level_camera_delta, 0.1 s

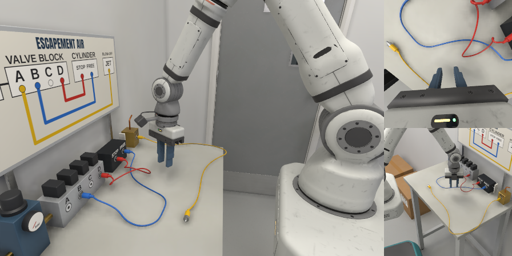R -72 343 605, -3 100 -3, -74 0 68, 28. Base. Camera 418, 1 36 93, 100 -4 0

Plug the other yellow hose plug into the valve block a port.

R528503443500475499500 B500500500
